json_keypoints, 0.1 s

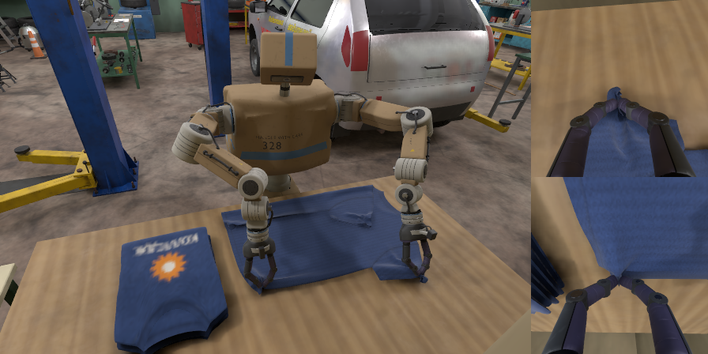R 545 -214 816, 35 0 -94, 0 100 0, 0, tips 0 -9 146, 0 7 146. L 631 253 831, 59 0 -81, 0 -100 0, 0, tips 0 6 147, 0 -9 147. Base. Camera 1040 -354 1574, -78 22 -59, 26 96 2
{"right": {"points": [503.5, -213.8, 928.8, 544.9, -223.6, 816.2, 545.0, -203.6, 816.2], "thumb": [0.0, -9.2, 145.7], "index": [0.0, 7.2, 146.4]}, "left": {"points": [561.2, 252.9, 928.0, 631.5, 242.8, 830.7, 631.5, 262.8, 830.7], "thumb": [0.0, 6.3, 146.7], "index": [0.0, -9.1, 147.0]}, "base": [0.0, 0.0, 0.000]}

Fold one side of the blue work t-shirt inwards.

{"right": {"points": [490.5, -214.6, 937.8, 538.9, -224.5, 828.0, 539.0, -204.5, 828.0], "thumb": [0.0, 19.3, 128.0], "index": [0.0, -32.5, 116.9]}, "left": {"points": [547.7, 251.9, 946.6, 622.1, 242.1, 852.4, 622.1, 262.1, 852.4], "thumb": [0.0, -24.2, 126.0], "index": [0.0, 33.5, 115.6]}, "base": [0.1, 0.0, 0.000]}
